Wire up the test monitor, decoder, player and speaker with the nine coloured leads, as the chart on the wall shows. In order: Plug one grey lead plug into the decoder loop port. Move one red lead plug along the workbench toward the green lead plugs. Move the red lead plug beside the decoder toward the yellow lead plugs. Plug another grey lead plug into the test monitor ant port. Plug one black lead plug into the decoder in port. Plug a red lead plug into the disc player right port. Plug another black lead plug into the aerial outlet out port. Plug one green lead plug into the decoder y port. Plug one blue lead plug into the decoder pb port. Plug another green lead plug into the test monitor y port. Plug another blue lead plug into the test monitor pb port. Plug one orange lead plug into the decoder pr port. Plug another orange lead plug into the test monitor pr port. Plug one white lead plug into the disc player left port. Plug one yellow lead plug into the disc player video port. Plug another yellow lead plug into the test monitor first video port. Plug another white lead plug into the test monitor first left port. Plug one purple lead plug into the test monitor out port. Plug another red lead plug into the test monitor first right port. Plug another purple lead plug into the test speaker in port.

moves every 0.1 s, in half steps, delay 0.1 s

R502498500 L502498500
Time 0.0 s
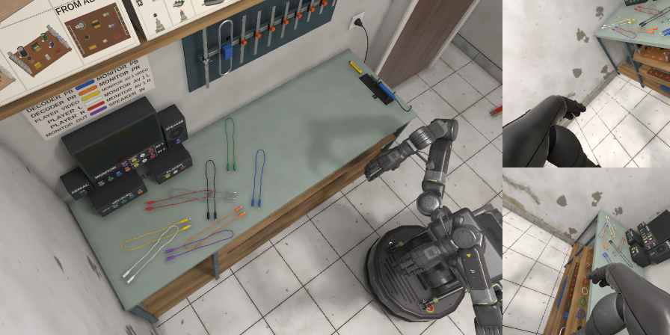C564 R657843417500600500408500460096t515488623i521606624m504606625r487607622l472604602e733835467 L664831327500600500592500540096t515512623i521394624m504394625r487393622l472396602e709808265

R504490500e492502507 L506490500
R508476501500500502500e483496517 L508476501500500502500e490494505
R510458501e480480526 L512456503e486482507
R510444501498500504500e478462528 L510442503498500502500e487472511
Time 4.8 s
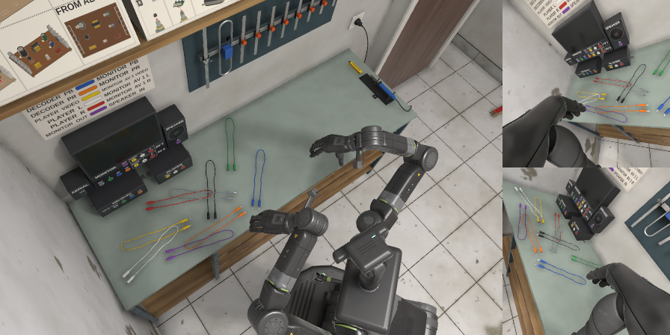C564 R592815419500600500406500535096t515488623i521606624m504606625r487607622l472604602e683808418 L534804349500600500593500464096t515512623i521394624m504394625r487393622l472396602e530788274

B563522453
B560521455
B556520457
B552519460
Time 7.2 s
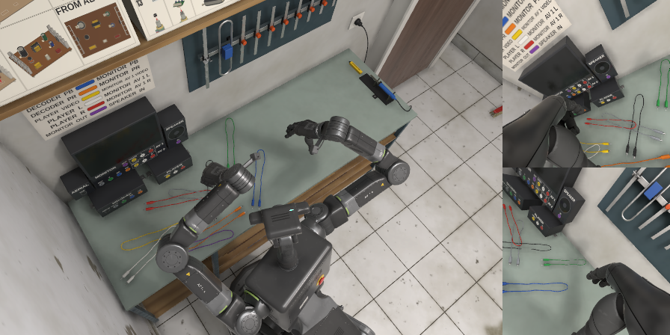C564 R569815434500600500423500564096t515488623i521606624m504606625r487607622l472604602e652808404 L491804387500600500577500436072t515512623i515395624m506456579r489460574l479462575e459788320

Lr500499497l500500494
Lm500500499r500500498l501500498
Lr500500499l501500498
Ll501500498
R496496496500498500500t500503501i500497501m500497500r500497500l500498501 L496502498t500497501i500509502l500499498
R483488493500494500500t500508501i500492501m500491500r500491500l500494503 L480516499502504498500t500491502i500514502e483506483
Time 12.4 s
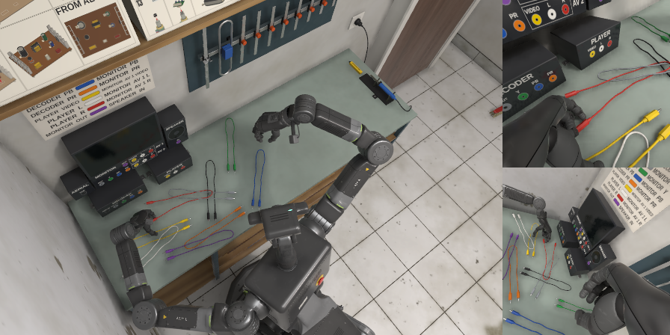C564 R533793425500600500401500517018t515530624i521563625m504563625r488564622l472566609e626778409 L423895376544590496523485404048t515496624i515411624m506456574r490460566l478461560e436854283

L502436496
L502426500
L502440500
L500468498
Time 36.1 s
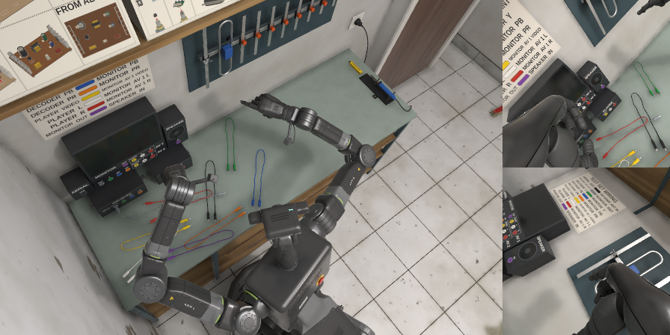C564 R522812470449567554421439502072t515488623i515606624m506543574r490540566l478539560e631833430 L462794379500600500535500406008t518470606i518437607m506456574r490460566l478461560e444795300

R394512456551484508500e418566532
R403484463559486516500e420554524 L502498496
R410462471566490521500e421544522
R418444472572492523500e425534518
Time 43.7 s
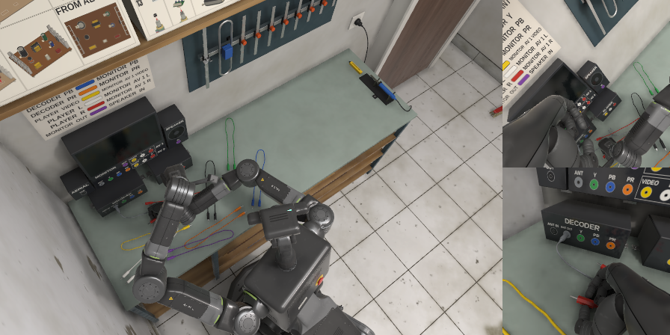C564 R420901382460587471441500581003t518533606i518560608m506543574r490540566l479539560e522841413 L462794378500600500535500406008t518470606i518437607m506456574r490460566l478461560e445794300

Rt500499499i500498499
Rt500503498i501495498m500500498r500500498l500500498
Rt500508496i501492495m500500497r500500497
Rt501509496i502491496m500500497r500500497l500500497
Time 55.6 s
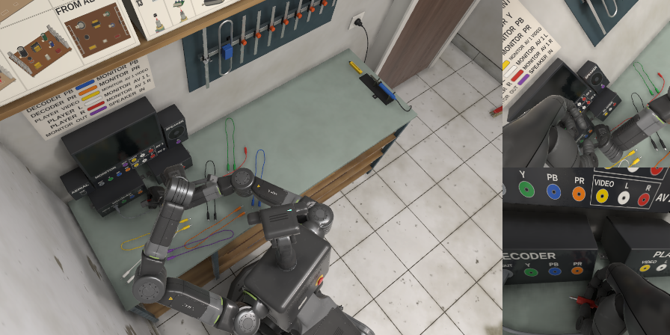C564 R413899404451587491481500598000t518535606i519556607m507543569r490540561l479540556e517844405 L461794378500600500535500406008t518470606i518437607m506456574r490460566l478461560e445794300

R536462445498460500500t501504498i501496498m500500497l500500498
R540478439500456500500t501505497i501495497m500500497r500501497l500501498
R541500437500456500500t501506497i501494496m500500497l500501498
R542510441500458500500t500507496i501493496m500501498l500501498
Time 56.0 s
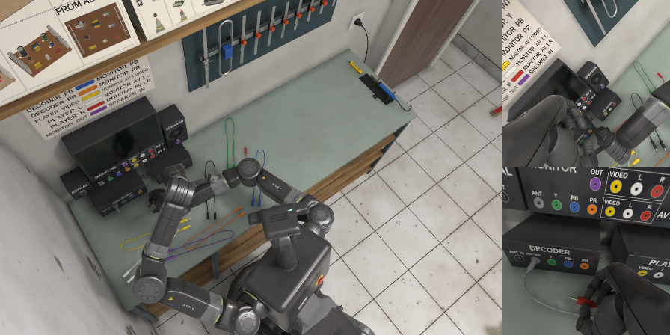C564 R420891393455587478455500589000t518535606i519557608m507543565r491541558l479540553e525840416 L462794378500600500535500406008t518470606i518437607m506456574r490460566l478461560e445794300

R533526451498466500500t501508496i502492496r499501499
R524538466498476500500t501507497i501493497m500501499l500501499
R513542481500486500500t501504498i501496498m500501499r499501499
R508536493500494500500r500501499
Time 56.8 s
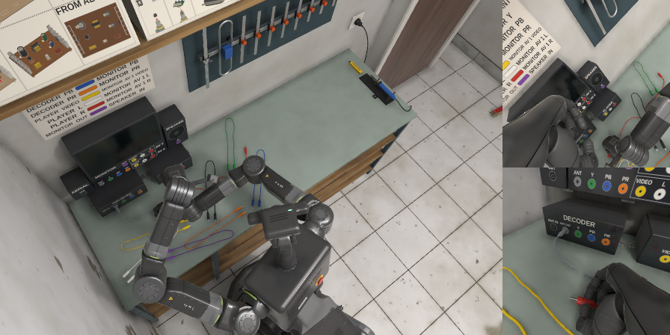C564 R426901383461587468437500577001t517535606i519556608m507545563r490543556l478542551e528845419 L462794378500600500535500406008t518470606i518437607m506456574r490460566l478461560e445794300

hold
Rt501504498i500497498m500500501r500500501l500499501
Rt500500499i499502499m500499505r500499502l501499504
Rt500495500i498507500m500498508r500499505l501498506
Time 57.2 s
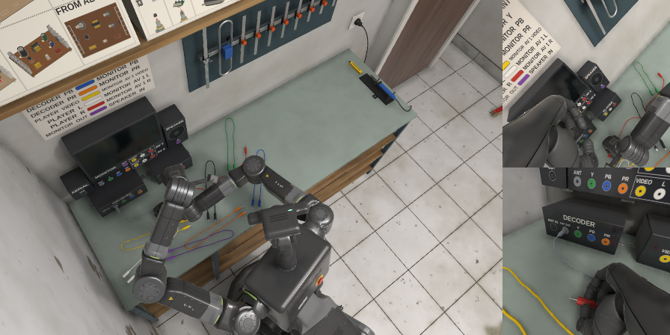C564 R426901383461587468437500577001t517535606i519557608m507545564r490543556l478542551e528845419 L462794378500600500535500406008t518470606i518437607m506456574r490460566l478461560e445794300

Rt500493502i499508500m500500506r500498508l501498507
Ri499507500m500501504l500499504
Rt500498500m500500502r500498503
Ri500501500m500499503r500500502l500500501
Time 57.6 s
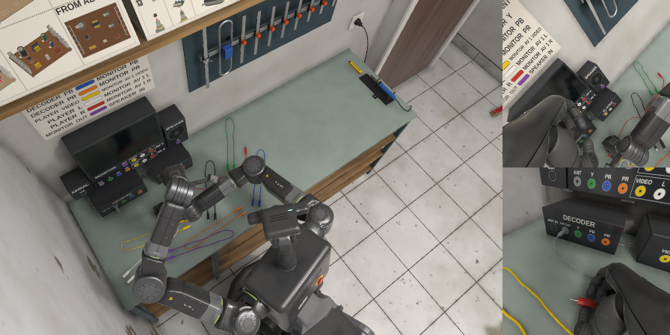C564 R426901383461587468437500577011t517528607i518565608m507544571r490541564l479539559e528845419 L462794378500600500535500406008t518470606i518437607m506456574r490460566l478461560e445794300

Rr500500501
R502490500t500501500
R502476500t500504499i500497499m500500499r500500499l501500499
R506462506t500501500i500499500m500501500r500500501l501500500
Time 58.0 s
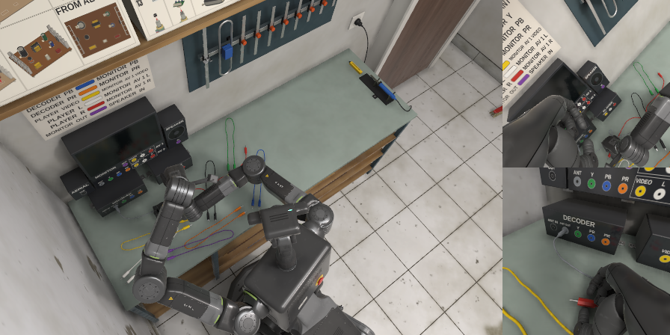C564 R426901383461587468437500577011t517529606i517566608m507543574r490540566l478539559e528845419 L462794378500600500535500406008t518470606i518437607m506456574r490460566l478461560e445794300

R517458513t501504499i501496499m500500499r500500499l500500499
R525462518t500500501i500499501m500500501r500500501l500500501
R530470522t500501499i500498499m499500500r500500499l500501500
R523480516t500498501i500501501m500500501r500500501l500500501
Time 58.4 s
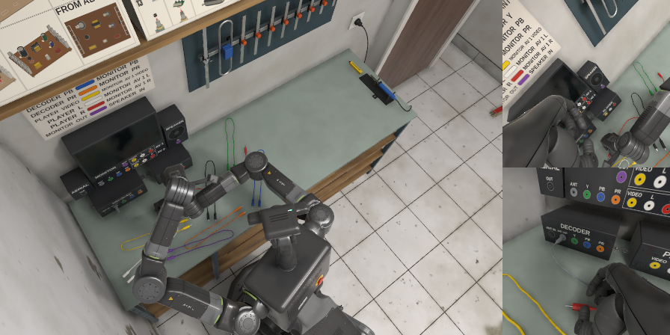C564 R429894385461586468437500577006t518532606i518563607m507543573r490540565l479539559e530841422 L462794378500600500535500406008t518470606i518437607m506456574r490460566l478461560e445794300

R513490509t500499500
Ri500501501
hold
hold
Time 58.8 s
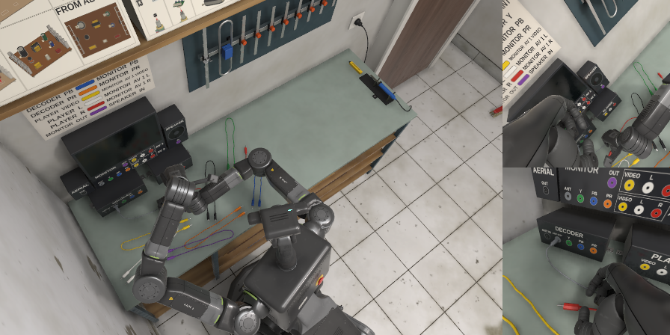C564 R431892387461587468437500577008t518531606i518564608m507543574r490540566l478539560e533839425 L462794378500600500535500406008t518470606i518437607m506456574r490460566l478461560e445794300

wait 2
R506476498
R510452495
R515420491502498498500
R525402486504498496500
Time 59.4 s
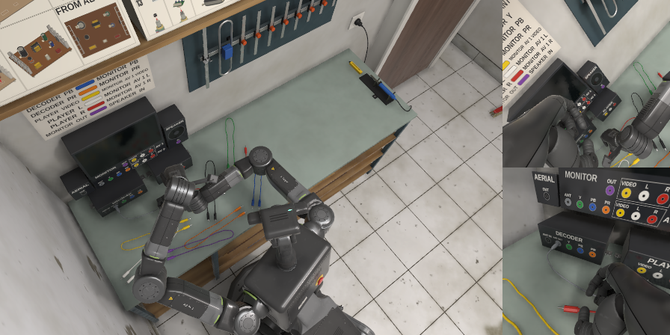C564 R432886387461587468437500577008t518531606i518564608m507543574r490540566l478539560e533837425 L462794378500600500535500406008t518470606i518437607m506456574r490460566l478461560e445794300

R537380485506496494500
R549374484505496492500
R561376485509494489500
R573382483511494487500
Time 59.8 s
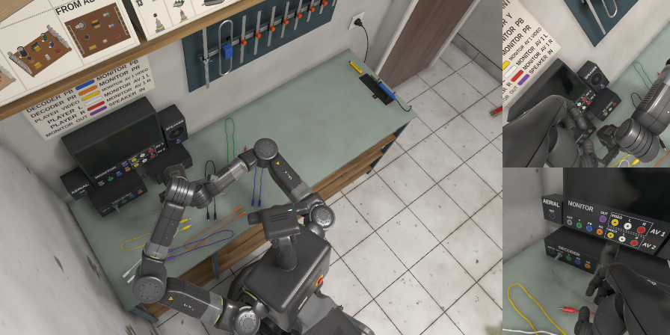C564 R440864384466589470435500576008t518531606i518564608m507543574r490540566l478539560e536824427 L462794378500600500535500406008t518470606i518437607m506456574r490460566l478461560e445794300

R585388484513492485500
R593396483515492483500
R601402485517490481500
R607408486519490481500
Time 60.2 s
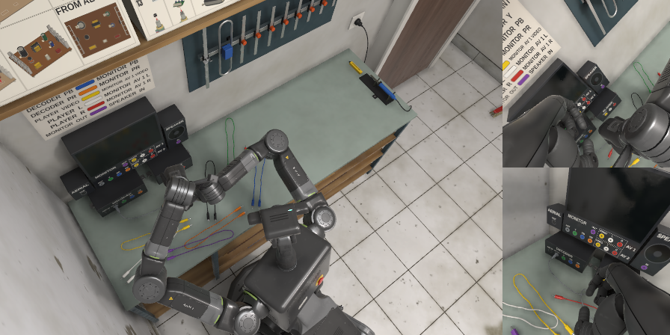C564 R456843381476594477432500573008t518531606i518564608m507543574r490540566l478539560e542809428 L462794378500600500535500406008t518470606i518437607m506456574r490460566l478461560e445794300

R611414488520490478500
R613420488522488478500
R614428490520488478500
R606436492521490480500e549444490
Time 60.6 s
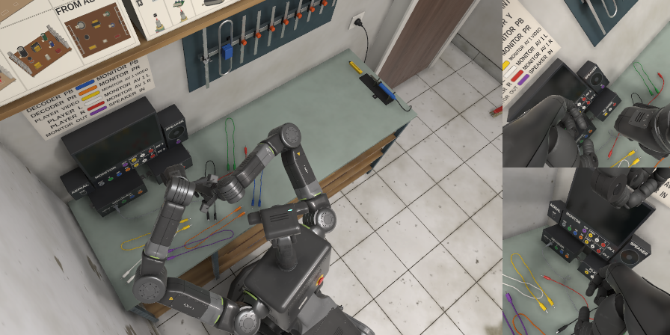C564 R478828380489599490426499568008t518531606i518564608m507543574r490540566l478539560e551795428 L462794378500600500535500406008t518470606i518437607m506456574r490460566l478461560e445794300

R588450494517492483500e549444486
R566462493513494487500e545448483
R536480497e529470490
R514492499
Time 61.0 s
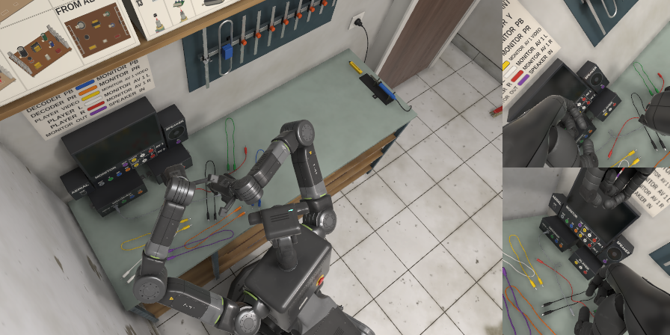C564 R494819379499600500423499564008t518531606i518564608m507543574r490540566l478539560e561784425 L462794378500600500535500406008t518470606i518437607m506456574r490460566l478461560e445794300

hold
hold
hold
hold
hold
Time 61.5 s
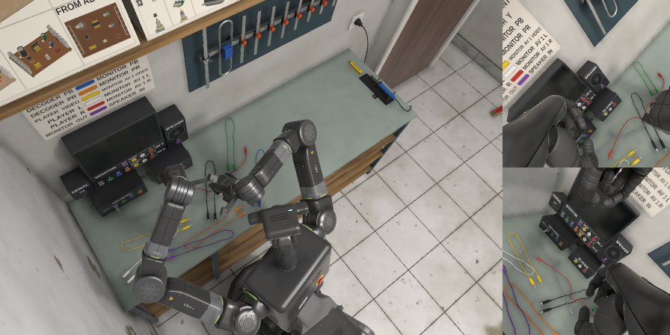C564 R495819379500600500423500564008t518531606i518564608m507543574r490540566l478539560e562783425 L462794379500600500535500406008t518470606i518437607m506456574r490460566l478461560e445794300

R502498496
hold
hold
hold
B501499495
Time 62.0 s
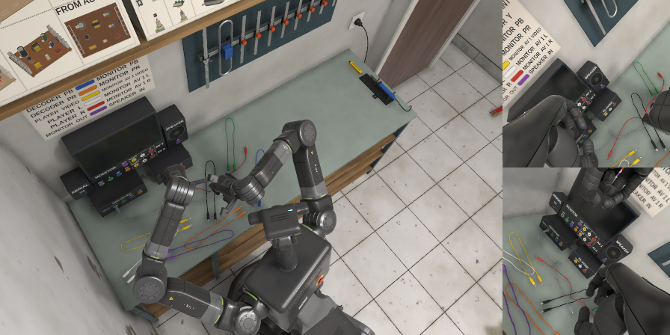C564 R495819379500600500423500564008t518531606i518564608m507543574r490540566l478539560e562783425 L462794379500600500535500406008t518470606i518437607m506456574r490460566l478461560e445794300

B501494482
B500488464
R504498504500500500500 B499482449
B500479440
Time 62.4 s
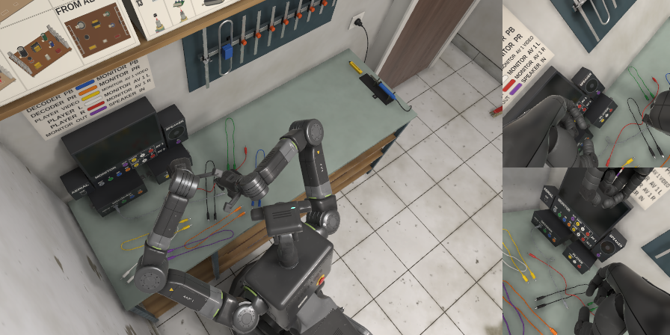C564 R501819385500600500428500569008t518531606i518564608m507543574r490540566l478539560e570783427 L468794388501600500528500404008t518470606i518437607m506456574r490460566l478461560e446794308

L506496502500500502500 B500478438
L500498498 B500481443
B499485456
B500491474
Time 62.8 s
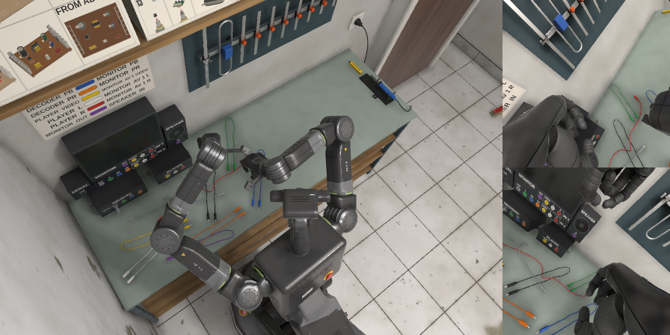C564 R523819402500600500441500580008t518531606i518564608m507543574r490540566l478539560e596783430 L491794410500600500511500401008t518470606i518437607m506456574r490460566l478461560e454794335

hold
hold
hold
hold
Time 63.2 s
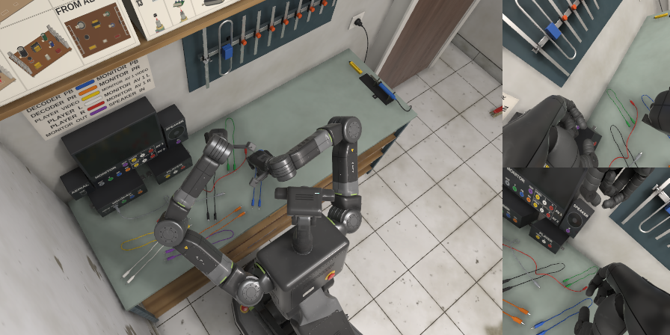C564 R525819404500600500443500582008t518531606i518564608m507543574r490540566l478539560e603783430 L494794413500600500508500400008t518470606i518437607m506456574r490460566l478461560e456794342

hold
hold
hold
hold
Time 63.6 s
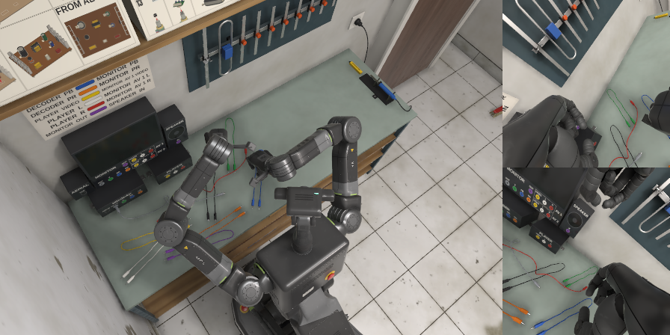C564 R526819404500600500443500582008t518531606i518564608m507543574r490540566l478539560e603783430 L494794413500600500508500400008t518470606i518437607m506456574r490460566l478461560e456794342

L498520496500498496500
L496548496501496492500
L490582497503494486500
L486608497503492480500
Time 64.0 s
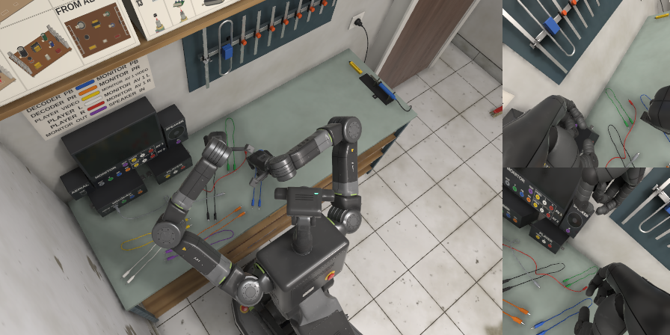C564 R526819404500600500443500582008t518531606i518564608m507543574r490540566l478539560e603783430 L493800413503600501510500401008t518470606i518437607m506456574r490460566l478461560e454797341

L484628495502492476500
L484636495504490476500e451602456
L484642495504490476500e456604445
L484640495504490476500
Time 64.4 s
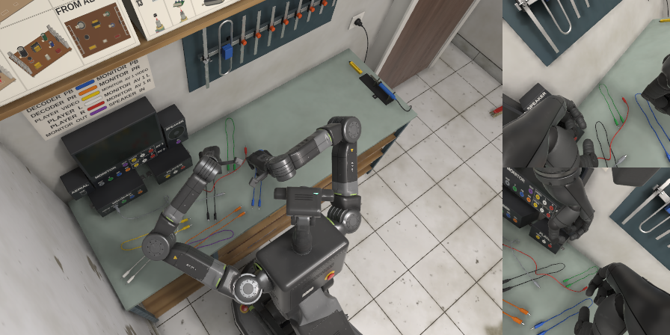C564 R526819404500600500443500582008t518531606i518564608m507543574r490540566l478539560e603783430 L491825413518598504516500401008t518470606i518437607m506456574r490460566l478461560e444816335

L484644495504490476500
L482644497504490476500
L482642499504490478500
L484636499507492479500e495582438
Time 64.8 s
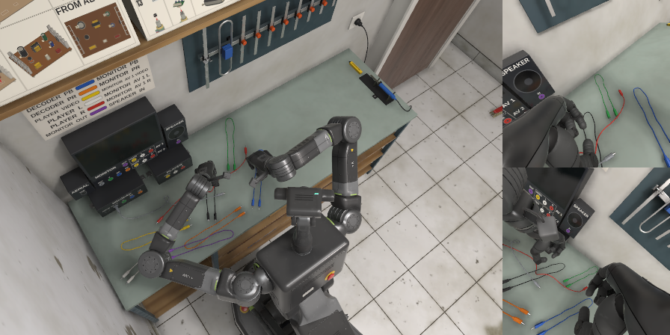C564 R526819404500600500443500582008t518531606i518564608m507543574r490540566l478539560e603783430 L488853412534594508523500403008t518470606i518437607m506456574r490460566l478461560e439836323

L488626497507492481500e500568444
L490614497505494486500
L492604499503494488500
L492598501503496490500
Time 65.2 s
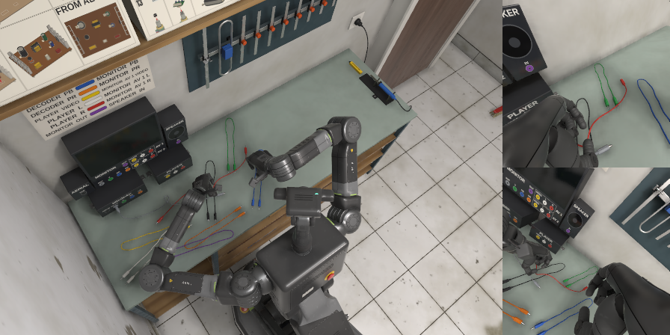C564 R526819404500600500443500582008t518531606i518564608m507543574r490540566l478539560e603783430 L485877412544589513527500404008t518470606i518437607m506456574r490460566l478461560e438850313

L494582500502496494500
L498560500502498496500
L500530500
hold
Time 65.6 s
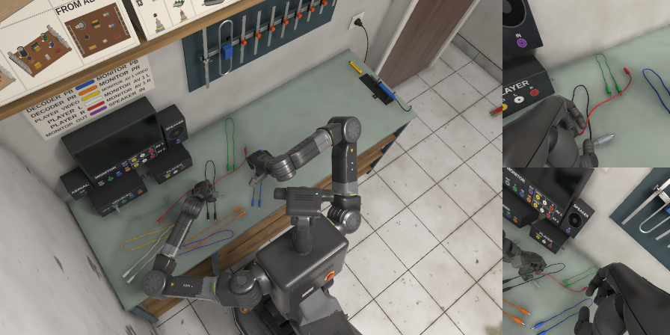C564 R525818404500600500443500582008t518531606i518564608m507543574r490540566l478539560e603783430 L484892413548586515529500404008t518470606i518437607m506456574r490460566l478461560e440858308

hold
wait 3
L506496500
hold
hold
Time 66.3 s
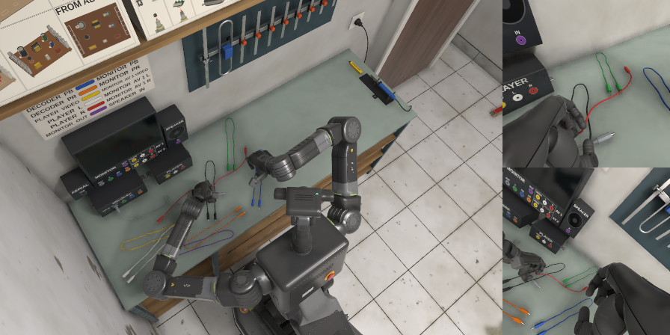C564 R525819404500600500443500582008t518531606i518564608m507543574r490540566l478539560e603783430 L485893412548586515529500404008t518470606i518437607m506456574r490460566l478461560e441859308

hold
L516510503500496502500
L531524506500492502500
L534534505500492500500
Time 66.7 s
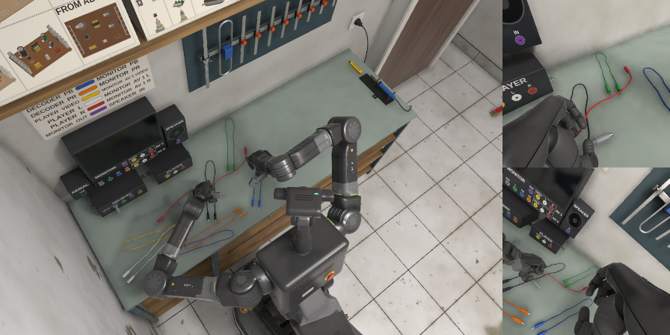C564 R525818404500600500443500582008t518531606i518564608m507543574r490540566l478539560e603783430 L486894413548587515531500405008t518470606i518437607m506456574r490460566l478461560e441860308

L524532504500494500500
L514528501
L508522499500498502500
L502514500
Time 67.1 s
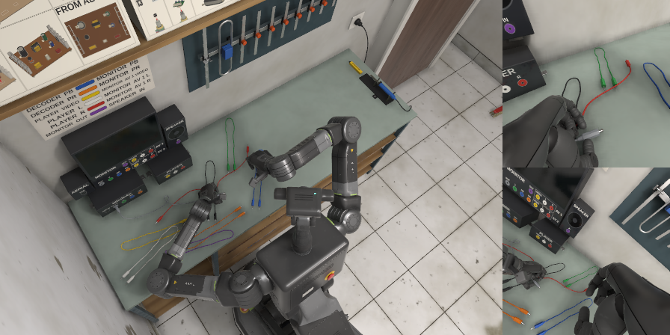C564 R526819404500600500443500582008t518531606i518564608m507543574r490540566l478539560e603783430 L490901414547587517534500406008t518470606i518437607m506456574r490460566l478461560e443865310

hold
hold
Lt500497500i500502501
Lt500495500i500504501
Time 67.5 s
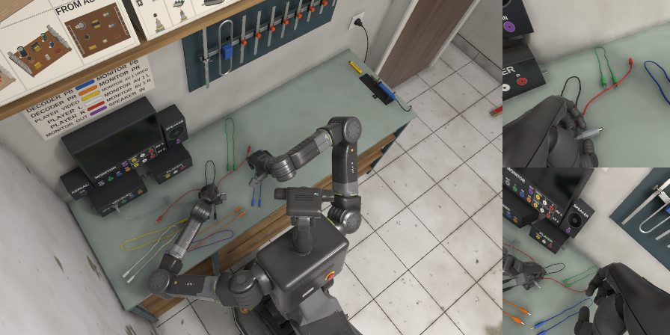C564 R526818404500600500443500582008t518531606i518564608m507543574r490540566l478539560e603783430 L490901414546587518534501406008t518470606i518437607m506456574r490460566l478461560e444865310

hold
Li501505500
Li501506500
Lt500501500i500503499
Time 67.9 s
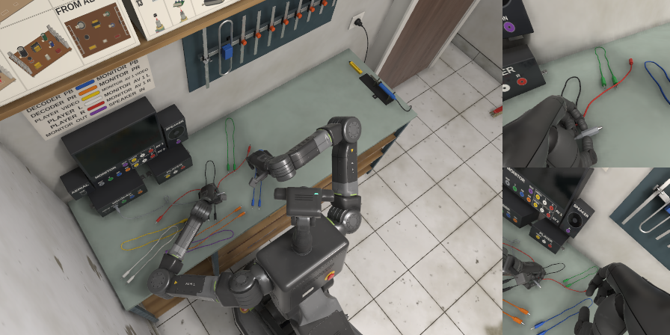C564 R526819404500600500443500582008t518531606i518564608m507543574r490540566l478539560e603783430 L490901414546587518534501406002t518465606i518441608m506456574r490460566l478461560e444866310

Lt500499499i500504498m500500499l500500499
Lt500494497i501507496m500500497r500500497l501500497
L502500498t501491495i502510495
L500496498m500500497r500500497l501499497
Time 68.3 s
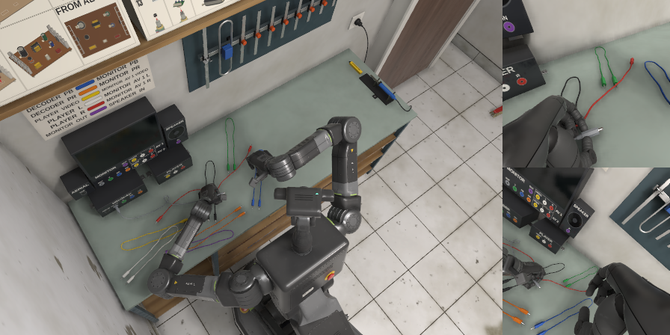C564 R526819404500600500443500582008t518531606i518564608m507543574r490540566l478539560e603783430 L490901414546587518534501406000t517465606i519443607m506456572r490460564l479461558e444866310

L500490496t501491496m500500497r500500497l501500497
L496480496m500500497r500500497l501500498e492484499
L494468496t501494498i501506497m500500497r500500497l500500498
L490458497t501496498i501504498m500500497r500500497l500500498
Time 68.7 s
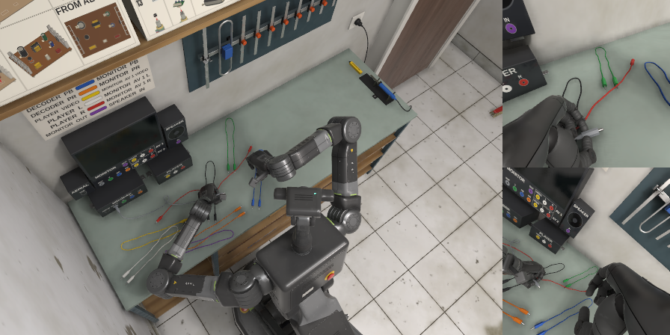C564 R526819404500600500443500582008t518531606i518564608m507543574r490540566l478539560e603783430 L490899414546587517534500406000t517465606i519444608m506456569r490460561l479461555e443864310

L490456495m500500497l500500498
L490460497m500500497r500499498l500499498
L494470496m500499498
L496482498
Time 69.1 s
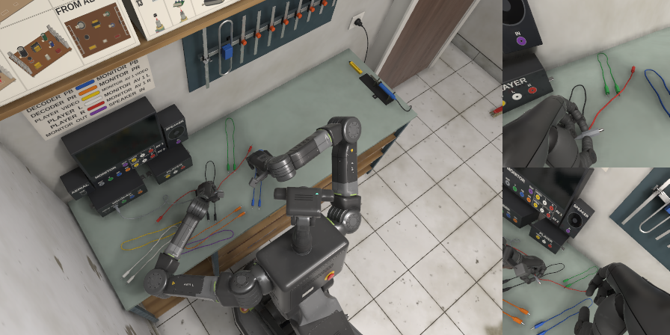C564 R526818404500600500443500582008t518531606i518564608m507543574r490540566l478539560e603783430 L488892413546587517534500406000t518465606i519443608m506456565r491460558l479460552e441860310

Lm500499499r499498499l500499499
hold
hold
R490482501500494500500 L492480501500488500500
R474462504500488500500 L480460501500476500500
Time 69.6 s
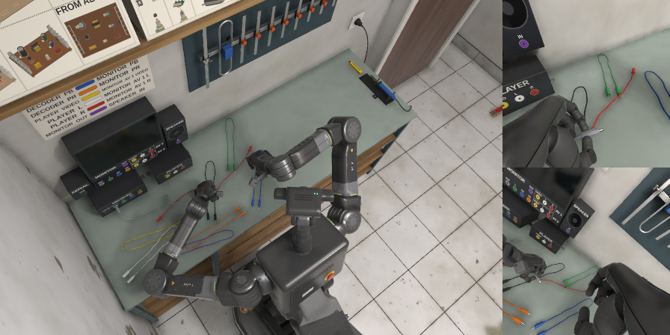C564 R526819404500600500443500582008t518531606i518564608m507543574r490540566l478539560e603783430 L487891413546587517534500406001t518465606i519443608m506455564r490458557l478459551e441859310

R454434507500482500500 L462432503500460500500
R441414510500476500500 L448418502500448500500
R431398511500470500500 L432408499500438500500i500505498
R427390513500468502500 L419412494500436500500t500494498i500506497e491460511
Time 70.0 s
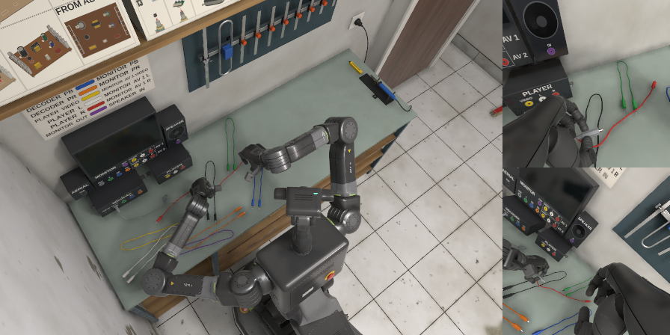C564 R518808405501600500434501575008t518531606i518564608m507543574r490540566l478539560e598781428 L480880414541587528555500417001t518465606i519443608m506455564r490458557l478459551e440856310

R425386514502466502500 L407420491500438500500t501493497r500499499e490458507
R425386514502466502500 L399428487500442502500i502507496m500500499e490460503
R429392511500468502500 L397438484498446500500t501492496i502508495e492468503
R435400511500470502500 L396442482498446500500t501491496i502509495e494470504
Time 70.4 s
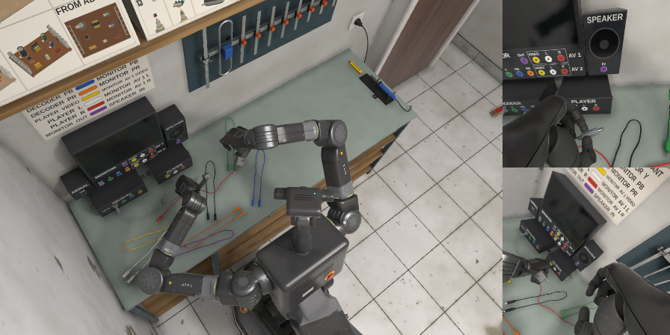C564 R503786408501600500419501559008t518531606i518564608m507543574r490540566l478539560e586776421 L462864413527587542584500446000t518465606i519444608m506455563r490457556l478459551e438849311

R448416508500476502500 L392446480500446500500t501492496i501508495l500499500e496472502
R464440505502482502500 L392454478500448502500t501491496i501509495e496474502
R482466503 L390464474498448502500t501492496i501508495
L389476470498448502500t501491496i501509495
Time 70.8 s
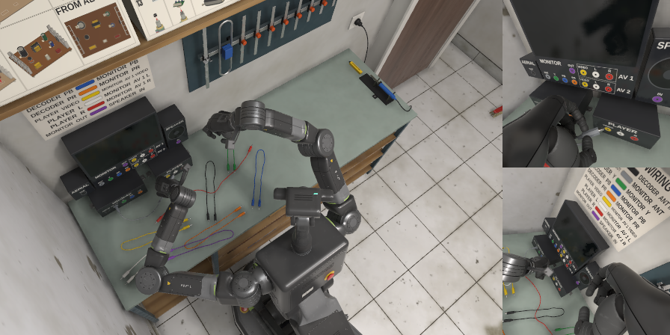C564 R491770410501600500410501544008t518531606i518564608m507543574r490540566l478539560e573771408 L440854409511587549598499479000t518465606i519444608m506455563r490457556l478458551e437843311

R504496502500500502500 L387488468500450500500
L385498466500450502500
L385506464500452502500t501493496i502508495e500494498
L387512466500452502500t501492496i502509495e500494504
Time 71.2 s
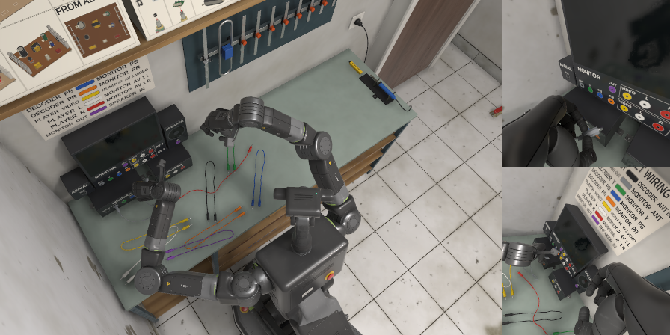C564 R490769410500600500410500543008t518531606i518564608m507543574r490540566l478539560e572771407 L417852403494587549599499513000t518464606i518444608m506455563r490457556l478458551e436841311

L389518470500454502500t501491495i502509494e501496512
R504498500 L396524478500458500500
L411526489500466500500
L428526497500474502500
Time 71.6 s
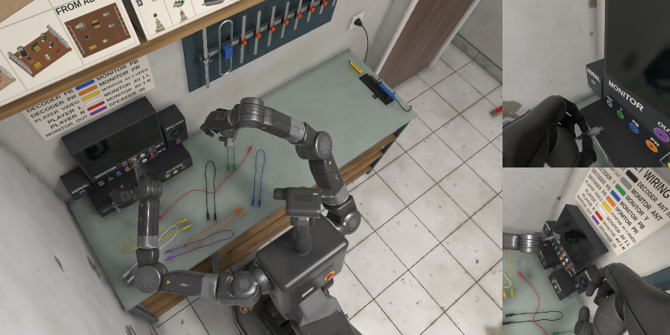C564 R490769410500600500410500543008t518531606i518564608m507543574r490540566l478539560e572771407 L394856397479587545590499543000t518464606i519444608m506455563r490457556l478458551e437840313

L444530508500482502500
L455534515500486502500
L465534521500490502500
L476530522
